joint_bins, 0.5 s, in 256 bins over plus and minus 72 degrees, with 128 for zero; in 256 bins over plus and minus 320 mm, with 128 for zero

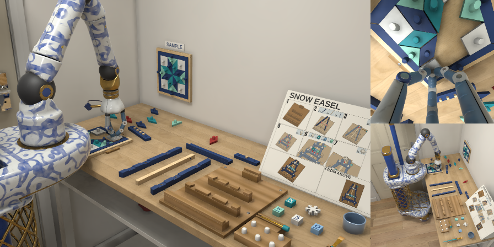R joints -5 29 8 133 -13 19 1, 387 68 43, 1 0 -100, 92 40 1, 8, tips 0 -12 147, 11 6 147, -10 6 147. Torso joints 550. Base. Camera -521 -1190 696, 67 64 -37, 69 -72 0

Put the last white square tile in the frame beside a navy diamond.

126 131 126 127 127 126 129 0 128 128 128 128 128 128 128 128 128 128 128 128 128
